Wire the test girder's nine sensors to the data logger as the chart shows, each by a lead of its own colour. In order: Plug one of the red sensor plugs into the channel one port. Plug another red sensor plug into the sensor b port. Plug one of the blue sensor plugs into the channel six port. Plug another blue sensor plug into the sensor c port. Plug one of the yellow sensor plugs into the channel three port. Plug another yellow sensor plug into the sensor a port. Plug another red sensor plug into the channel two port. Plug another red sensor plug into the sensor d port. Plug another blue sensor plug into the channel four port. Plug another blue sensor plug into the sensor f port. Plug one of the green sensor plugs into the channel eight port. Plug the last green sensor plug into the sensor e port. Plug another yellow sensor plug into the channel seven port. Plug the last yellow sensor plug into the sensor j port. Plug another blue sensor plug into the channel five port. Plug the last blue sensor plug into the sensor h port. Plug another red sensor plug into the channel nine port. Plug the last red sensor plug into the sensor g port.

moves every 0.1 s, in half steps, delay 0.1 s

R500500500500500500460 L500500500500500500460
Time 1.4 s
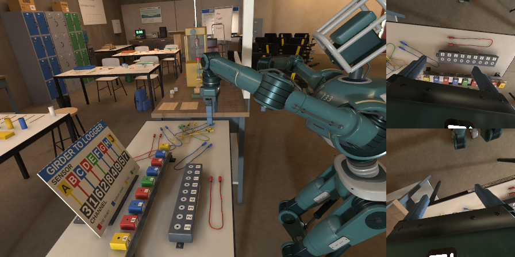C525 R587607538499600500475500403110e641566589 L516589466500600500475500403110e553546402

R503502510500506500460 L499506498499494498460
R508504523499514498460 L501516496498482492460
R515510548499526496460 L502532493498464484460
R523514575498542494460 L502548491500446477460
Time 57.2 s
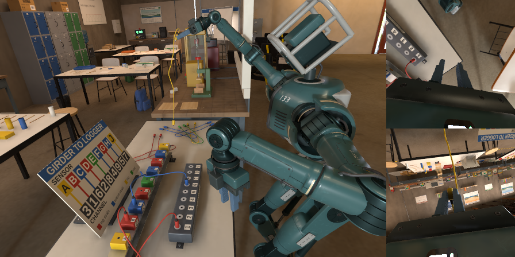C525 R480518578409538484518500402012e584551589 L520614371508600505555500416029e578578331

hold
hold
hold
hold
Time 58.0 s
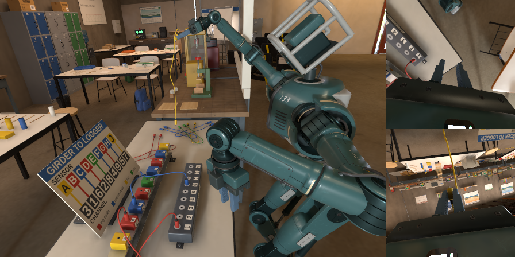C525 R480519578409538484518500402012e584551589 L520614371508600505555500416029e578578331

hold
hold
hold
hold
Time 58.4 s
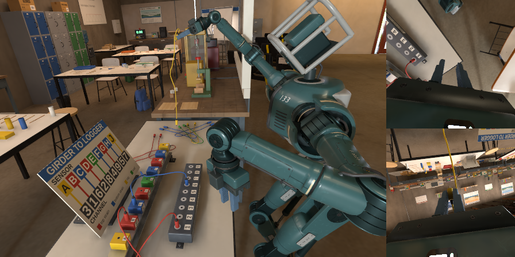C525 R480519578409538484518500402012e584551589 L520614371508600505555500416029e578578331

hold
hold
hold
hold
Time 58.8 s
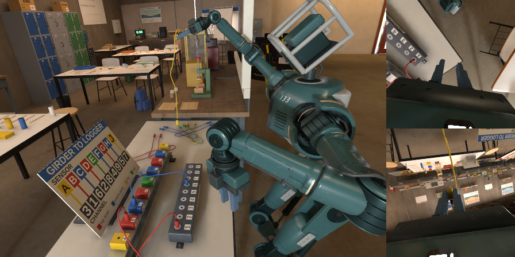C525 R480519578409538484518500402012e584551589 L520614371508600505555500416029e578578331

hold
hold
hold
hold
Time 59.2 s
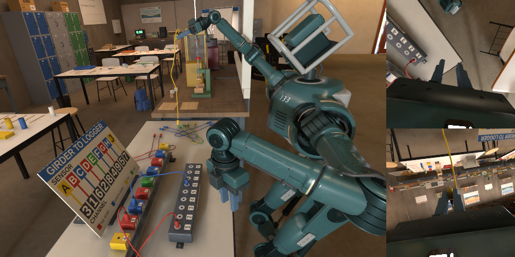C525 R480519578409538484518500402012e584551589 L520614371508600505555500416029e578578331

hold
hold
hold
hold
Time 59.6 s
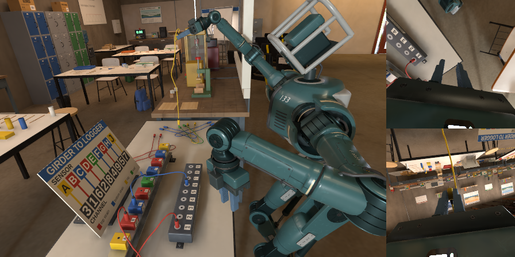C525 R480519578409538484518500402012e584551589 L520614371508600505555500416029e578578331

hold
hold
hold
hold
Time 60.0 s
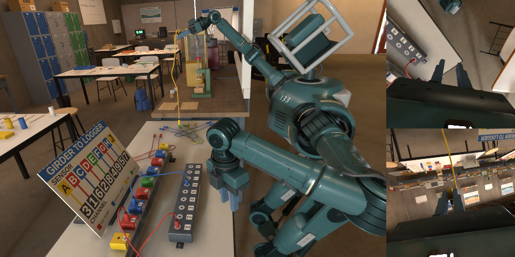C525 R480519578409538484518500402012e584551589 L520614371508600505555500416029e578578331

hold
hold
hold
hold
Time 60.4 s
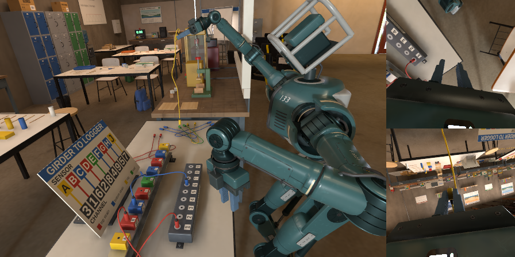C525 R480519578409538484518500402012e584551589 L520614371508600505555500416029e578578331

hold
hold
hold
hold
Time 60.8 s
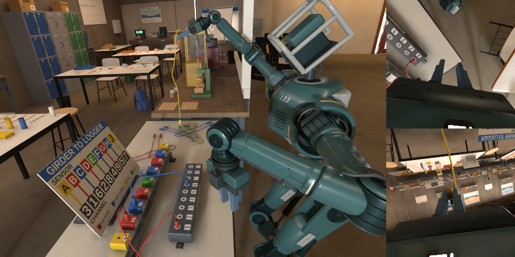C525 R480519578409538484518500402012e584551589 L520614371508600505555500416029e578578331

hold
hold
hold
hold
